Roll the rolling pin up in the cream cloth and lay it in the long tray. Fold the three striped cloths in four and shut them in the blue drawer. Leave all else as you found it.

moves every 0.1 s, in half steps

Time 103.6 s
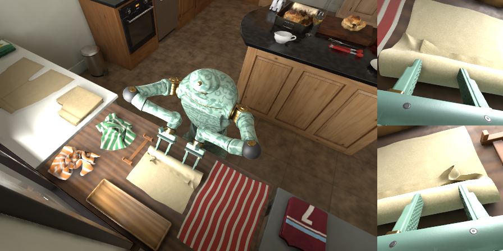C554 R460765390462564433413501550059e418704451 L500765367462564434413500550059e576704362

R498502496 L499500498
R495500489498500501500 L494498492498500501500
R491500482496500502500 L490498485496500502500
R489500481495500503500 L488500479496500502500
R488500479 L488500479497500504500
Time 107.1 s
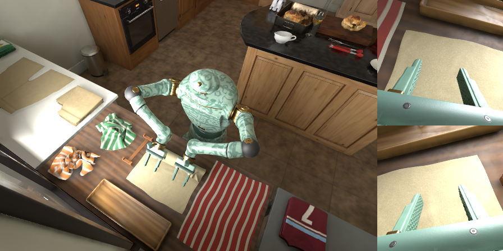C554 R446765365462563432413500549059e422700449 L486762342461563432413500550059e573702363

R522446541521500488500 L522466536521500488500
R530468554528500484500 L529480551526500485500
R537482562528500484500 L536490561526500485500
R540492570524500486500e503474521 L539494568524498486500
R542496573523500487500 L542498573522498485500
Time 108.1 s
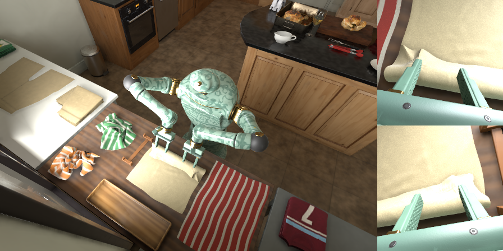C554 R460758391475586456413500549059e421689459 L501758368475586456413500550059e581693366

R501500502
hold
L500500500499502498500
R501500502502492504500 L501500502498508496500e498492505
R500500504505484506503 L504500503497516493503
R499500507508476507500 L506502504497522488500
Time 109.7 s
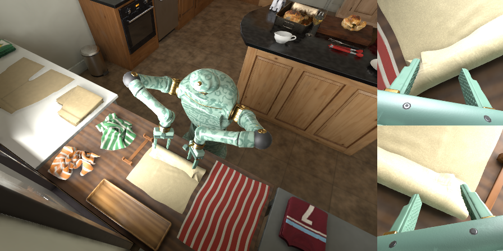C554 R460760395482590461405473482065e420687463 L505760370476590464467527590065e585690368

R499504507510470511500 L509504505496530487500
R501502506510470511500 L506504504495530485500
R502502508510468511503 L506502504495532485503
R500502509510468511500 L506502504496532487500
R500504509511468513500 L508502503496532487500
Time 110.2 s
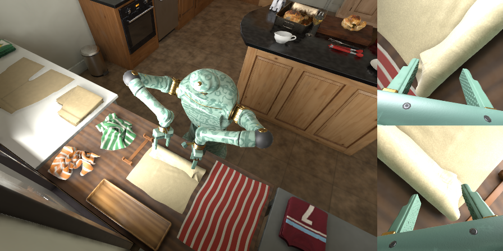C554 R460761397484592464418467453068e420685464 L506761370478592467498533594068e585689369

R500502509511470513500 L509502505495532485500
R500502509510470511500 L509502505495532485500
R500502509510468511500e496506500 L507504505495530485500
R499502507510468511500e490514498 L506504504495530485500
R499504507511468513500 L508502503497532484500
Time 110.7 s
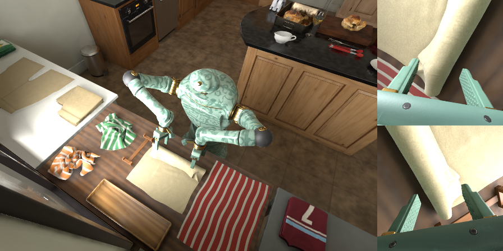C554 R460762399484593468439465429068e420686464 L508762371482593469530535588068e585688370

R500504509510470511500 L508502503498530486500
R500502509509478509500 L508500503497524490500
R498500505505486506500 L504500503497516495500
R501498502502492504500 L503500501498508496500
hold
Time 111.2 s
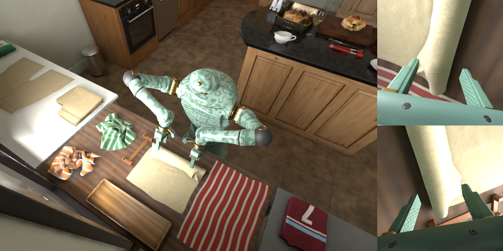C554 R460763400483594470454466418068e420686464 L510763371483594470547534581068e585687370

hold
hold
R499508498 L497506499
R496516495 L496514495
R494524492 L496524491
R493526490 L495526489
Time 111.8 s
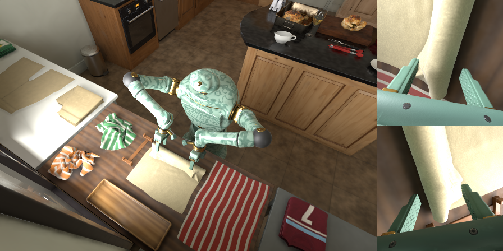C554 R459766399483594470453466418068e420687462 L509767370484594470547534582068e584689369

R495528489 L495528489
R495528489 L493528490e488512493
R497522493 L494522492e491506495
R496514497500500500492 L497514495501500502492
R498506501 L500504500
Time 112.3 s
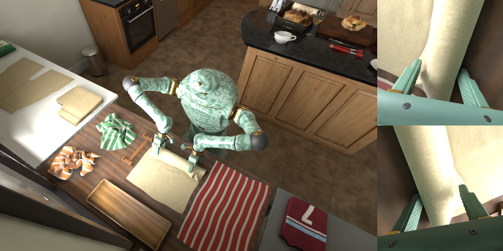C554 R458772397483594471453466418060e420691459 L507772367483594471546534582060e581692367

R502502504500500500490 L502502504498498501490
R503502505 L503500505
R503500507500500500490 L503500507500500500490
R504500505500500500490 L504500505500500500490
R504500503498500501490 L504500505500500500490
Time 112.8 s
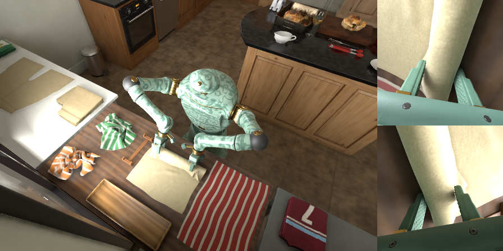C554 R458773397483594471453466418046e419691459 L508773368483594470546535582046e581692367

L502500504
hold
hold
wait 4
R500492500504500498500 L500494500505502497500
R499484498506500495500 L500486500507502497500
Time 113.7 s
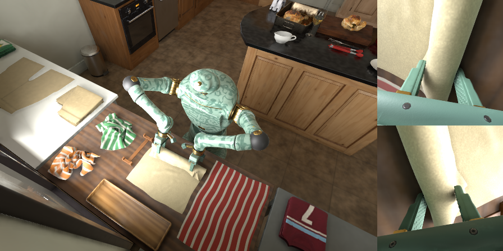C554 R458773398483594470454466418046e420691459 L508773369483594470546535582046e582692367

R498476496508500494500 L499478498510502493500
R498472496511500495500 L498474496513502489500
R497476495518502491500 L500480496518502487500
R498484496523500487500 L501486497524502484500
R496488497524500486500 L501490497525502483500
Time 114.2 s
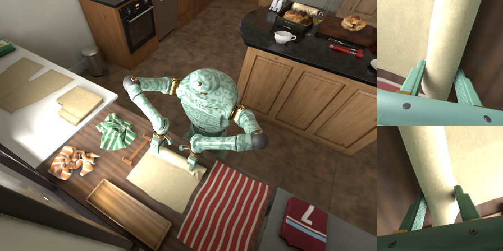C554 R458768396492599486451484414046e420691459 L507768367492599485548517586046e581691368

R497488499524500486500 L501490497525502483500
R498490501524500486500 L504492498527502483500
R498492501526500485500 L504494498527502483500
R498494501526500485500 L502494499525500483500
R498496501524500486500 L503496501525500483500
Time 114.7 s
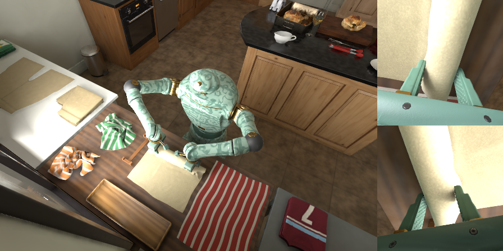C554 R458765396505600507450509414046e422694453 L507766367504600507550492586046e575694367

R499496503524498486500 L504498500525500483500
R499498503526498485500 L505498502527500483500
R499498503527500487500 L504498500527500483500
R500498504527498487500 L504500500525500483500
R500498504524498486500 L505500502525500483500
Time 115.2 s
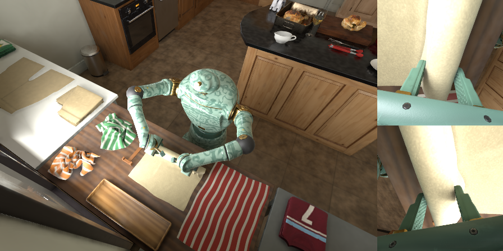C554 R458765396520592533454539420046e426698445 L507765367519592534546462580046e566698366

R501498506524500486500 L505500502524500482500
R501498506526498485500 L505500502524500482500
R501500506526498485500 L505500502526500481500
R501500506526498485500 L505500502525498483500
R501500506526498485500 L505500502524498482500e461536503
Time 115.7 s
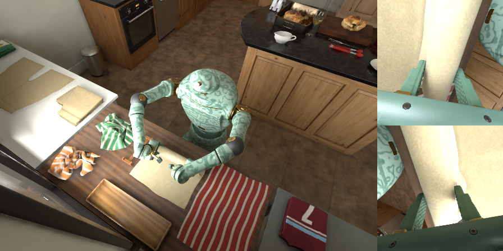C554 R458765396532578554461562432046e432704437 L507765368530578555540438567046e555704367

R501500506526498485500 L506502504526500481500
R501502506524496486500 L505504502524500482500
R501502506519496489500 L505502502517498485500
R503500505513498494500 L505502502513498489500
R502498504507498497500e508514494
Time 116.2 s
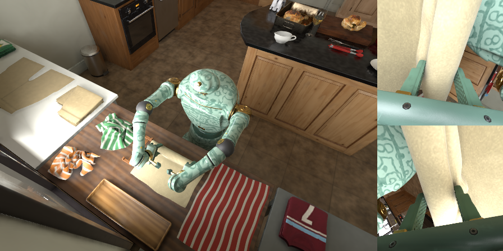C554 R458765397539563567468578446046e439711430 L508765368538563568532422554046e545712369

L503500501
hold
hold
R499500503 L501500497
R497502499497498499500 L500502496
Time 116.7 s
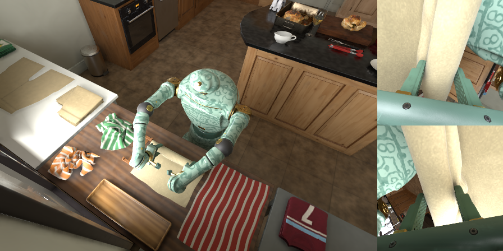C554 R458765397540561568469579447046e440712429 L508765368539561569532421552046e544712369

R494506496 L498506492496498495500e492512502
R493506495 L497508490e491518500
R493508495496496502500 L497510490495498498500
R493510495493496503500 L499512489493498499500
R494512496491496504500 L500514491489500501500
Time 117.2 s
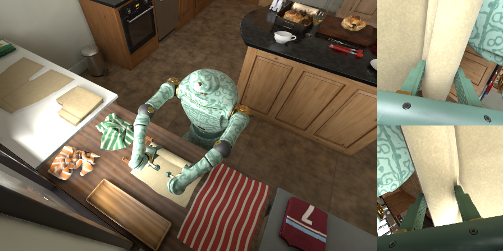C554 R457768394538564566468577444046e441715428 L506768366538564567532423555046e543715369

R494514496487496506500 L500514491486500502500
R495510498489498505500 L501512493487498504500
R496504502493498503500 L502508495490498503500
R499502503495498503500
hold
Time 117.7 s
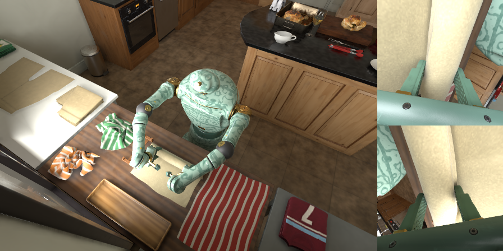C554 R456771393536570562465572439046e438714430 L506770365536569563534428560046e546716367

hold
hold
hold
R498496505498496501510
R496494506498496501512
R497492504
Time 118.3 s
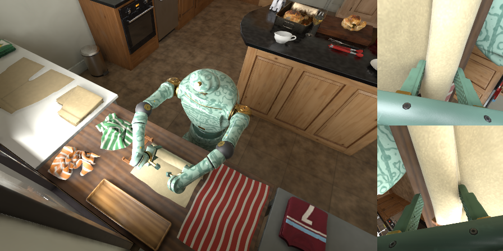C554 R456770394535570562466571438058e437713430 L506770365536569562533428561046e546716367

R497492499499500503506
R498490496492500506500
R497488495483500510508
R496490497477500513500
R496492497474500515508
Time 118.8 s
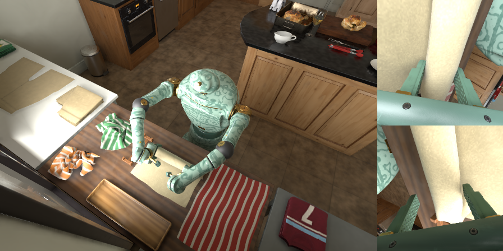C554 R455768393529580552461559430080e433709434 L506770365536569562533428561046e546716368

R499494498470500516500
R502494499467500518504
R500496500467500518500
R500498500467500518500
R501500502467500518500
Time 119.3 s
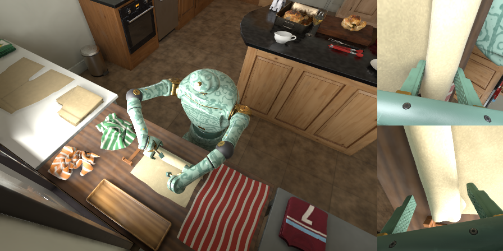C554 R455767393514596525454528416084e424702445 L506770365536569563533428561046e546716368

R503500505468500517500
R503500505468500517500e481480534
R503502505467500520500
R502504504467502518500
R501506502468502517497
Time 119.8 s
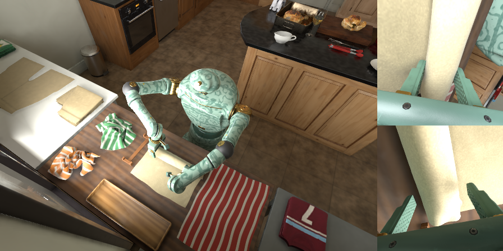C554 R456768394497600495451494413084e418698455 L506770365536569562533428561046e546715368

R500508500470500516500
R501508497472500516495
R500508496476500514500
R497508495479500512490
R497508495486500507500
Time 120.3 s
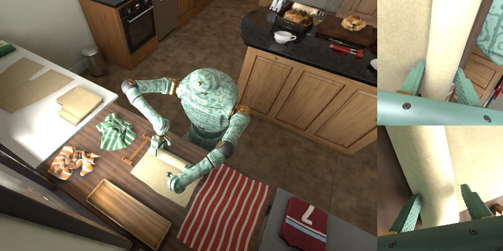C554 R455771393485595472454468417066e416697458 L506770365536569562533428561046e546715368

R497508495493500503488
R496506495
R498504496
hold
R500500500498500501500
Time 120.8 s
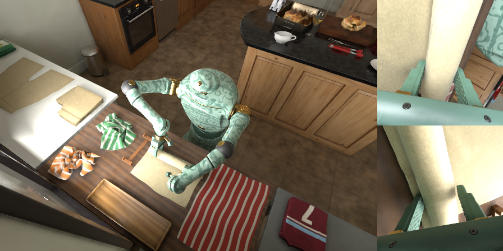C554 R455772392484594471454467418054e416698458 L506770364536569563533428561046e546715368

R500498500498500501486
hold
hold
R500498500500500500490
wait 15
R502500499498502501500 L504502505501504502510
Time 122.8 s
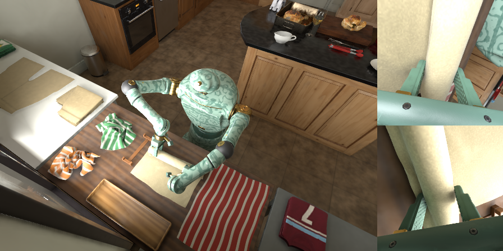C554 R455772392484594470455466418046e416698458 L506770364536569563532428561046e546715368

R501500497498504501500 L505500506502506504512
L504502503
R499498498502504499500 L499502498499502503506
R501498502511504495500 L501498497488502508500
R502500504521502488500 L500498496476502514509
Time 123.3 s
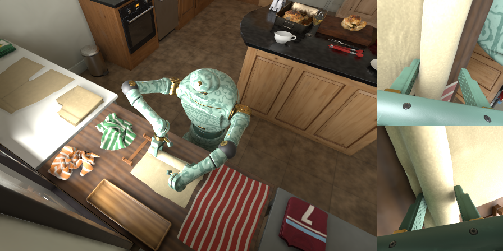C554 R455773392485596476453472417046e417698457 L506769365534574558538433564071e549713367

R504500505524502486500 L498494496468500517500
R504498505524500486500 L497494499467500520506
R505498506525500483500 L500492500469500519500
R503500507527500483500 L500496500469500519500
R503500505526498485500 L498500501469500519500
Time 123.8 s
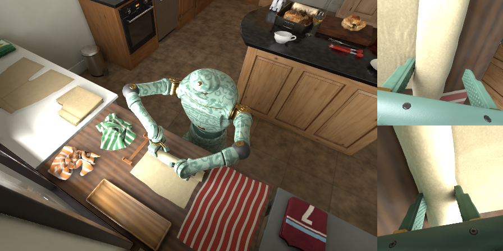C554 R455773393499600500450499414046e418700453 L506768364520592534547461579078e564707363

R503500505526498485500 L498500501469500519500
R505498506525500483500 L501498502469500519500
R503498507525500483500 L503500505469500519503
R503498507526498485500 L503500505469500519500
R505498506526500485500 L503500505468500517500
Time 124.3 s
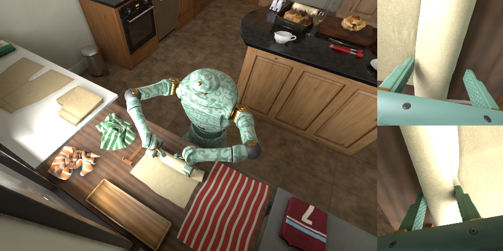C554 R456772394512597521451524416046e421703447 L506769365505600508550490586081e576704362

R504496505524500484500 L503500505468500517500
R503496505524500484500 L502500504471500518497
R503494505525500483500 L501502502471500518500
R504494505526498485500 L500502500469500519496
R504496505526498485500 L500502500469500519500
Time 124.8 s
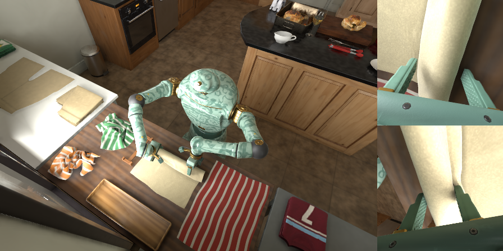C554 R457772395524587543456550425046e427707440 L506770365488597480549523584074e583703362

R504494505525500483500 L498502501469500519496
R503494507525500483500 L499504503470500516500
R503496507524500484500 L499504503472500516492e501490502
R504496503514500491500 L500504500483500510500
R501498502505498496500 L500506500494500505490
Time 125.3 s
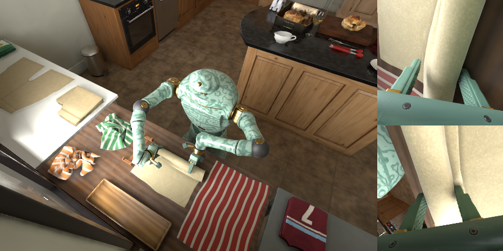C554 R457771396534573560463569438046e434712433 L506771365475587457544550575062e585701363

L501504502
R502498504 L502502504500500500486
L502500504
L502500504
hold
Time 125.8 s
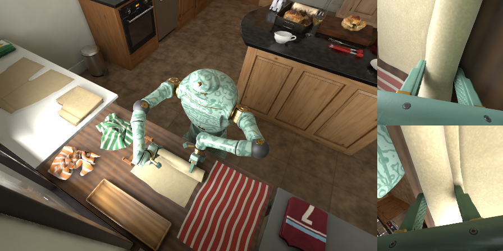C554 R457771396534572560463569438046e434712433 L506772365475587457543550575046e585702363

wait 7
R502498504
hold
hold
hold
R504494505498496496510 L500496500499500498500
R505490506499494494512
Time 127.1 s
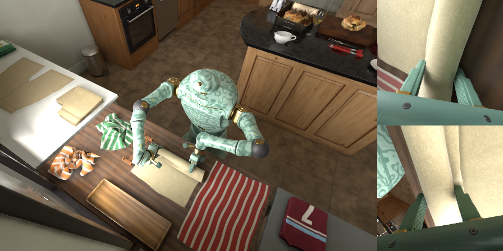C554 R458771396534572560463569438049e433712433 L506772365475587457543550575046e584702363

R502488504 L498496501
R497492499497498499506 L498496501500498500500
R496490497487500506500 L500498500511498495500
R496488497475500512508 L503500501523498487500
R499488498470500516500e472460538 L504500503530498484500
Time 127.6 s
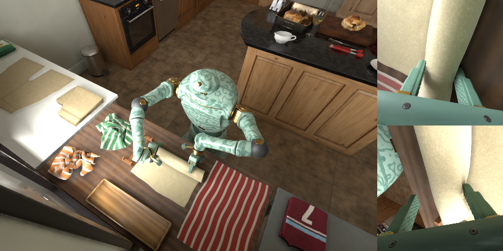C554 R457769396532576556464565433072e431708436 L506772365478590462545544577046e584702363

R499492498468500517506e472462540 L502500504532500483500
R498496496470502516500e473472537 L504502503530500484500
R496498497470502516500 L502500504529500482500
R498498496468500517500 L502500504529500482500
R499500498468500517500 L504500503531500481500
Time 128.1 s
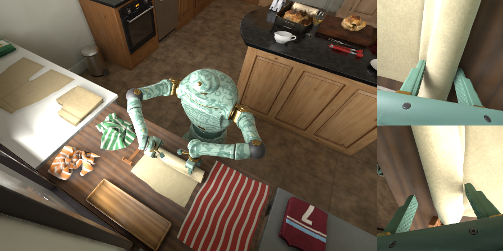C554 R457768395517594529455534418078e424701446 L506772366496599491549510586046e580704362

R500500500470500516500 L504500503532500483500
R501500502470500516500 L504500505530500484500
R501498502470500516500 L504500505529500482500
R502500504468502517500 L504498505529500482500
R501502502468502517500 L502498504529500482500
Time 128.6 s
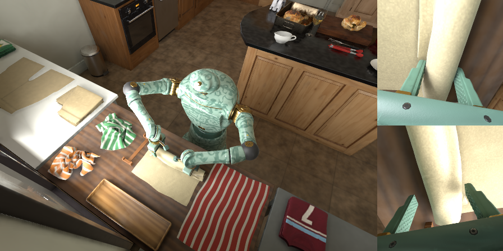C554 R457768395502600501451502413078e419697455 L507772366511597519548478585046e572706362

R500502500470500516500 L502498504530500484500
R499502498470500516500 L502496504532500483500
R499502498470500516496 L504496503529502482500
R497502499470502516500 L504494503529502482500
R497502499470502516496 L503494505530500484500
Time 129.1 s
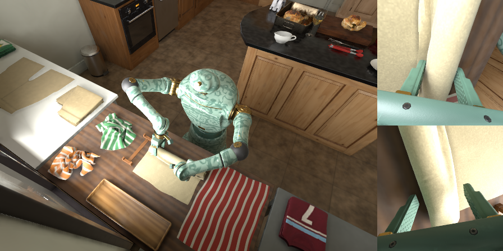C554 R456769394487595473453470417074e417694460 L507772367527585545542448574046e561709363

R498504496470500516500 L502494504530500484500
R500504496470500516492 L502496504530500484500
R499504498483500510500 L502498504520500490500
R500506500494500505489
R501504502
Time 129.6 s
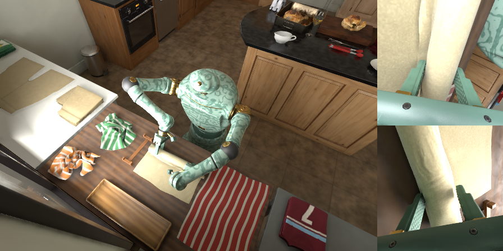C554 R456771394477587456457450424052e418693460 L507770367534572560535431563046e551713366

R502502504500500500486
R502500504
hold
R501500502500500500490
hold
hold
R500498500
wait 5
R500500500
hold
hold
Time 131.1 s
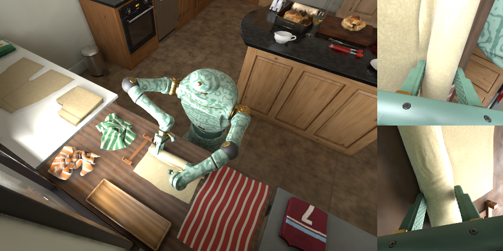C554 R456771394477587456457450424046e418693459 L507770367534572560534431563046e551713366

hold
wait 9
R500500500501502502500 L505502506501506502510
R499500498501504502500 L506500508502506504512
L505502502
R499500498502502499500 L502502499499502503506
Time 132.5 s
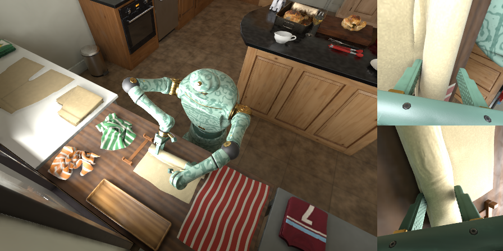C554 R456772394476587457457451424046e418693459 L507769368534572560537431562062e552712366

R501498502511502495500 L501498497488502508500
R501500502523502487500 L500496496476502514509
R501500502530502484500 L499492494470502516500
R502502504529500482500 L498494496469500519506
R504502503529500482500 L498494496469500519500
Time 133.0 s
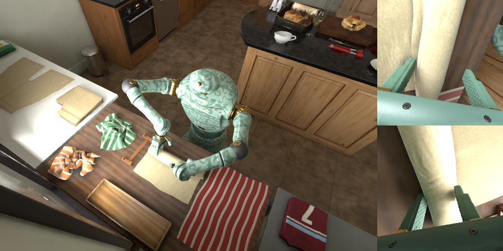C554 R456772394487596477452474416046e418695458 L507768366524588542545452575078e561708364

R504502505532500483500 L499498498469500519500
R503502505532500483500 L496500497469500519500
R503502505532498483500 L496500497471500518500
R503502505531498481500 L500498500471500518500
R503502505529500482500 L501498502471500518500
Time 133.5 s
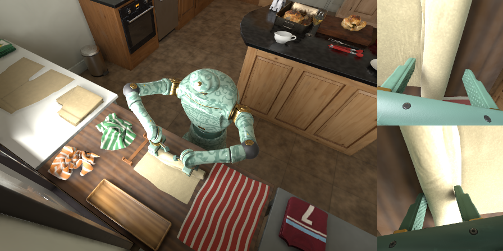C554 R457772395503600505450506414046e419698453 L507768366509598516550482585078e573704362

R503502505530500484500 L502500504469500519500
R503502505532498483500 L500500504469500519500
R503500505532498483500 L501502502471500518500e529486504
R502498504532498483500 L500502500470500516500
R500498504530500484500 L499502498470500516500
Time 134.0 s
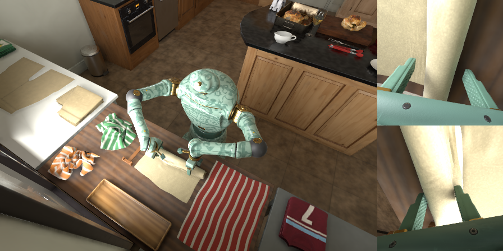C554 R457772395519592533454538420046e424703445 L507769366492599488551515585078e581701363

R502498504530500484500 L497502499471500518496
R503496505529498482500 L497502499471500518500
R503494505529498482500 L499502498471500518496
R502494504529500482500 L499502498471500518500
R502496504528500484500 L497504499473500517492
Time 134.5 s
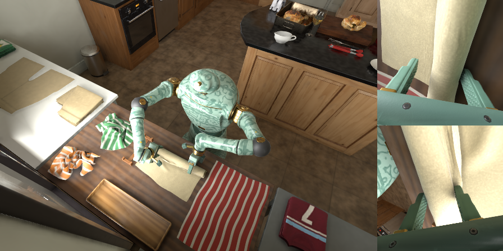C554 R457771396533576556461565435046e431709436 L506770365477589462545545577063e585700364

R504496503517498490500 L497506499483500510500
L498504501493500503489
R502498504501498497500 L501502502
L502502504
R501498502
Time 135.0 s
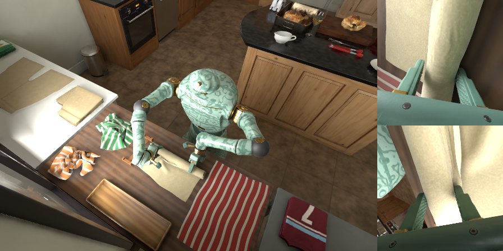C554 R457771396535572560463569438046e434711433 L506772365474587457544550575052e584700363

hold
hold
L501500502500500500486
hold
hold
hold
L501498502500500500490
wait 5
R502498504
hold
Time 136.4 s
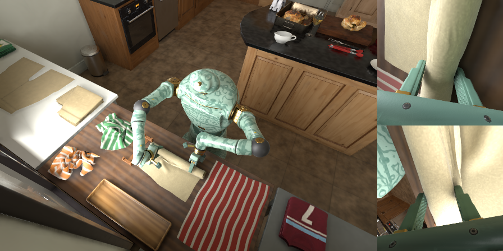C554 R458771396535572560463569438046e434711432 L506772365474587458544550575047e584700363

R502496504
hold
hold
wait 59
R501498502499498498510
R502496504499496498500
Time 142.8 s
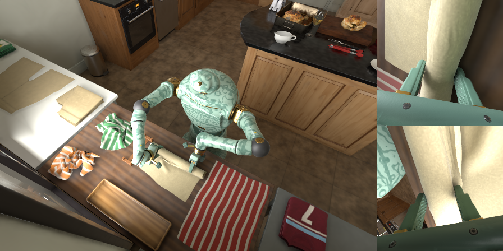C554 R458771396535572560463570438054e434711433 L506772365474587457544550575047e584700363

R501494506499496498504
R500492504 L501498502
R498490501497498499506
R498490496487498506500
R498488496476500514508
